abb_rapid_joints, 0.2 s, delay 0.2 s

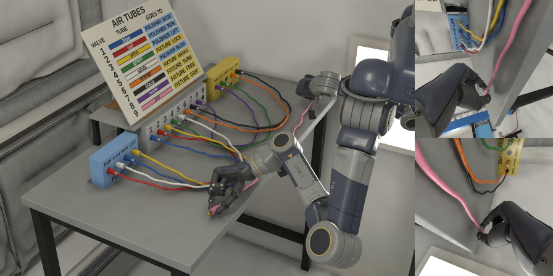R joints 90 27 -108 118 -31 -90 7, 403 -370 28, -9 -76 -64, 99 -11 0, 2, tips 15 35 124, 16 59 125, 7 45 62, -10 42 56, -22 41 51. L joints 89 38 -120 124 -25 -89 14, 401 327 29, 9 76 -65, -99 12 0, 2, tips 15 -35 124, 16 -58 126, 7 -45 63, -10 -43 56, -22 -41 51. Torso joints 595. Base. Camera -170 1330 933, 44 -74 -52, -87 -50 -1
T_ROB_R: MoveAbsJ [90.4,26.6,-108.1,117.5,-31.1,-90.1,7.3], vmax, fine, tool0;
T_ROB_R: g_MoveTo 2.0;
T_ROB_R: Set_thumb [14.9,35.2,124.2];
T_ROB_R: Set_index [16.1,59.2,125.2];
T_ROB_R: Set_middle [6.5,45.2,62.5];
T_ROB_R: Set_ring [-10.1,42.3,56.0];
T_ROB_R: Set_little [-21.7,41.4,50.9];
T_ROB_L: MoveAbsJ [89.1,38.1,-120.1,123.5,-25.3,-88.9,14.4], vmax, fine, tool0;
T_ROB_L: g_MoveTo 2.1;
T_ROB_L: Set_thumb [14.9,-34.7,124.1];
T_ROB_L: Set_index [16.0,-58.5,125.7];
T_ROB_L: Set_middle [6.9,-45.0,62.8];
T_ROB_L: Set_ring [-9.8,-42.8,55.7];
T_ROB_L: Set_little [-22.0,-41.5,50.8];
Set_torso [594.9];
Set_base [0.0,0.0,0.0];

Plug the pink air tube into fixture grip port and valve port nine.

T_ROB_R: MoveAbsJ [90.5,26.7,-108.3,117.6,-31.2,-90.2,7.5], vmax, fine, tool0;
T_ROB_R: g_MoveTo 0.0;
T_ROB_R: Set_thumb [16.0,45.4,121.0];
T_ROB_R: Set_index [17.1,49.4,122.3];
T_ROB_R: Set_middle [6.5,45.3,62.5];
T_ROB_R: Set_ring [-10.5,42.0,56.3];
T_ROB_R: Set_little [-21.0,40.6,51.7];
T_ROB_L: g_MoveTo 0.0;
T_ROB_L: Set_thumb [16.1,-45.0,120.9];
T_ROB_L: Set_index [17.0,-47.6,122.7];
T_ROB_L: Set_middle [6.9,-44.9,63.2];
T_ROB_L: Set_ring [-9.8,-43.4,55.5];
T_ROB_L: Set_little [-21.6,-41.6,50.6];
Set_base [0.1,0.0,0.0];
